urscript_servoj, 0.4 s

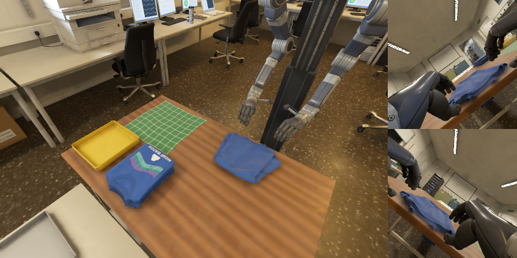R joints 25 -31 -14 69 -35 47 15, 346 -92 857, 71 17 -69, 67 16 73, 36, tips 15 21 124, 21 72 126, 4 72 125, -12 74 122, -28 75 109. L joints 15 -30 -17 69 -19 43 4, 347 78 857, 71 -17 -69, -67 15 -73, 37, tips 15 -21 125, 21 -72 125, 4 -73 125, -12 -73 122, -28 -75 109. Torso joints 763. Base. Camera 1116 161 1514, -58 -45 -68, -62 78 1
servoj([0.4376, -0.5431, -0.2475, 1.2057, -0.6191, 0.8122, 0.2621]) # right
rq_move(160) # right
set_thumb([0.015, 0.021, 0.124]) # right
set_index([0.021, 0.072, 0.126]) # right
set_middle([0.004, 0.072, 0.125]) # right
set_ring([-0.012, 0.074, 0.122]) # right
set_little([-0.028, 0.075, 0.109]) # right
servoj([0.2691, -0.5178, -0.2901, 1.1965, -0.3286, 0.7520, 0.0753]) # left
rq_move(158) # left
set_thumb([0.015, -0.021, 0.125]) # left
set_index([0.021, -0.072, 0.125]) # left
set_middle([0.004, -0.073, 0.125]) # left
set_ring([-0.012, -0.073, 0.122]) # left
set_little([-0.028, -0.075, 0.109]) # left
set_torso([0.763])
set_base([0.000, 0.000, 0.0000])

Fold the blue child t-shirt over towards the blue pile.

servoj([0.5367, -0.4198, -0.3161, 0.9471, -0.5314, 1.0414, 0.1484]) # right
set_index([0.021, 0.072, 0.125]) # right
set_middle([0.004, 0.073, 0.126]) # right
servoj([0.3579, -0.3876, -0.3727, 0.9289, -0.2633, 1.0041, 0.0052]) # left
rq_move(157) # left
set_thumb([0.015, -0.021, 0.124]) # left
set_index([0.021, -0.073, 0.125]) # left
set_base([0.000, 0.000, -0.0001])
